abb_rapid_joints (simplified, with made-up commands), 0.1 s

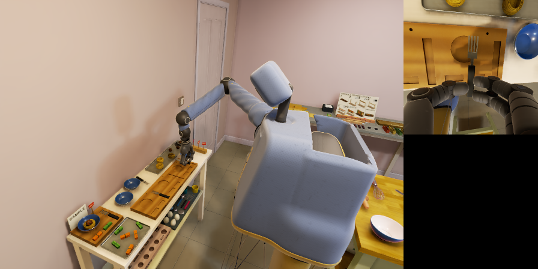R joints 104 52 -121 123 -77 -5 -107, 602 -358 95, -2 -14 -99, -9 -99 14, 7, tips 0 -15 158, 15 14 160, -15 14 159. Torso joints 777. Base. Camera 74 839 994, 30 -84 -46, -93 -36 5
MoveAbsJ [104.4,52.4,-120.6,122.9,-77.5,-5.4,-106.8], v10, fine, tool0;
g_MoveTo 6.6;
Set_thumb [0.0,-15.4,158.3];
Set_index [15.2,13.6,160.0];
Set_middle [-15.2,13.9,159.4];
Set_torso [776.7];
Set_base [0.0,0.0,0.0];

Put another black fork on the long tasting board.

MoveAbsJ [102.7,46.1,-119.0,123.3,-76.5,-5.0,-102.1], v400, fine, tool0;
g_MoveTo 0.0;
Set_thumb [0.0,-12.4,156.7];
Set_index [15.2,10.9,158.0];
Set_middle [-15.2,12.2,158.3];
